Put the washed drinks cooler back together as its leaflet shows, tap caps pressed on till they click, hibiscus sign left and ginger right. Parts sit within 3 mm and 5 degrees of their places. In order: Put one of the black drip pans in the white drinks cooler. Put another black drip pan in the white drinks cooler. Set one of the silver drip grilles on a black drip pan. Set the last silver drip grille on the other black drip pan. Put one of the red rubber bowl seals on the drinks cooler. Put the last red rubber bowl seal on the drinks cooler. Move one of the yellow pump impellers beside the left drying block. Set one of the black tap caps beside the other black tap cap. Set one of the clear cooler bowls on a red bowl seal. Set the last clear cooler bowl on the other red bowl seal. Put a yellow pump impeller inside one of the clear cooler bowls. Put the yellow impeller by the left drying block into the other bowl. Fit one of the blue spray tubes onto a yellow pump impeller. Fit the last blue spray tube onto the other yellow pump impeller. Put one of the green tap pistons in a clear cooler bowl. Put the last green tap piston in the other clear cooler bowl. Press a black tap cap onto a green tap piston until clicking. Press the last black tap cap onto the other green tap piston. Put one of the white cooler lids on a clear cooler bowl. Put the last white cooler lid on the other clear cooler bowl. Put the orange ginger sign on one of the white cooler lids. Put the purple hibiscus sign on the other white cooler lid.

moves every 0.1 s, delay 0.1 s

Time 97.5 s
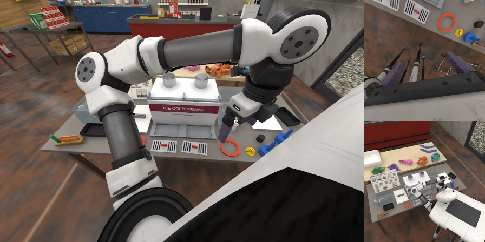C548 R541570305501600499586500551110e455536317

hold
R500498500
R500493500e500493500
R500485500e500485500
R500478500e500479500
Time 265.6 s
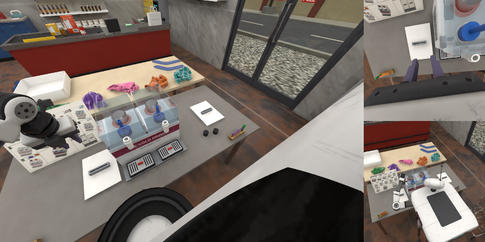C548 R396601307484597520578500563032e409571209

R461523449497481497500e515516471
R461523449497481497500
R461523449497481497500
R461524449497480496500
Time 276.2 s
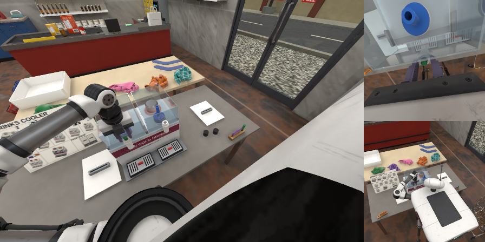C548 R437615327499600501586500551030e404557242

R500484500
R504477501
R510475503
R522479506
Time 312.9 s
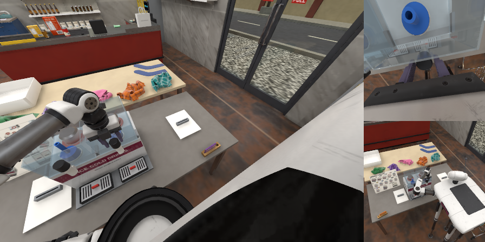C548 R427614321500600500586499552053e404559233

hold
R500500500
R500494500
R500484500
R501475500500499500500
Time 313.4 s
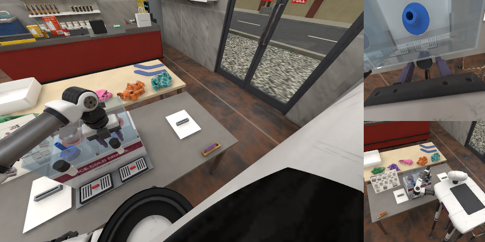C548 R427612321500600500586500552054e404558233

R503469501500497500500
R509470503500495500500
R516477505499495500500
R524489508499494500500
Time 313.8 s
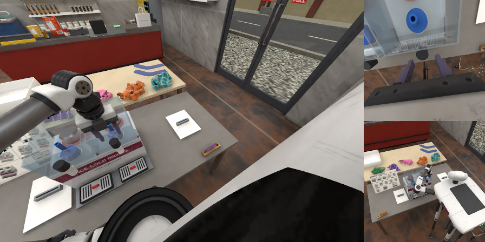C548 R429600321500600500583500556054e406552234

R532502511500492500500
R541515514501489500500
R548524516500486500500
R551529517500483500500
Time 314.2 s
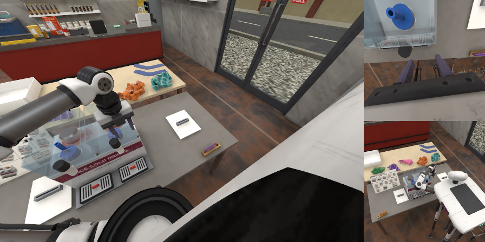C548 R444603327500600500575500566054e406548243

R553531518501482499500
R552532520501481499500e505508551
R549532522501480500500e507516556
R546532527501479500500e513515559
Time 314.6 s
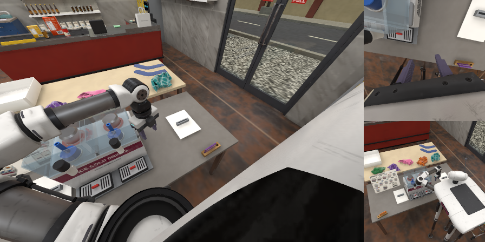C548 R465616335500600500555500584054e408548262

R544533531501478499500
R541533535501477499500
R537533539501477499500
R533533544501477500500
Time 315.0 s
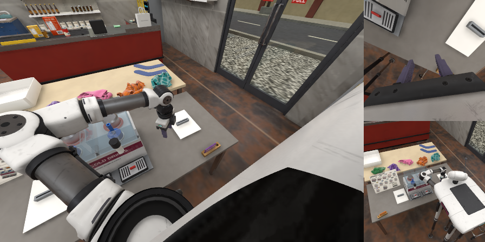C548 R484630348500600500526500597054e415553287

R530534547501478500500
R526533549501478500500
R523533551501478499500
R521532553501479499500
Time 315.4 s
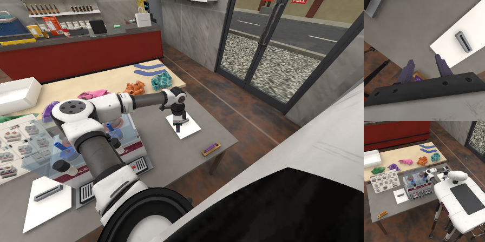C548 R496644367500600499494501600054e428561308

R519532554501480500500
R516531556502481500500
R514531557502483500500
R512529555501485499500
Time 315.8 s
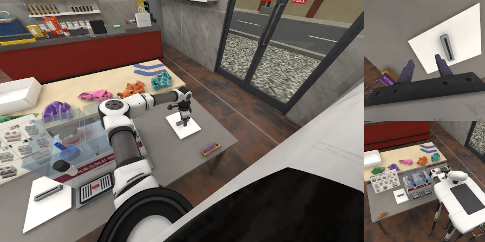C548 R504658389500600499466500594054e444573322

R511527553501487499500
R508523546502490500500
R506517535502493500500
R503510522501496500500
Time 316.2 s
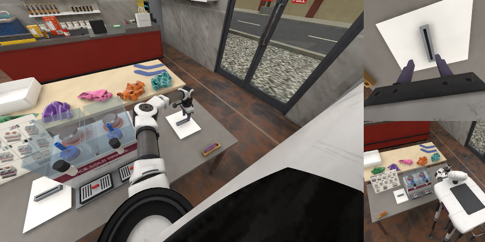C548 R508670410500600499450501586054e469586333

R500504511501498500500
hold
R498500501
hold
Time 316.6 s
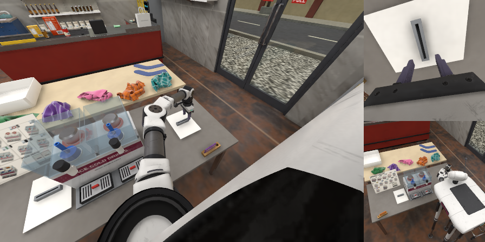C548 R509671413500600500448500586054e473587333

hold
R500508500500500500486
R501515500
R502519500
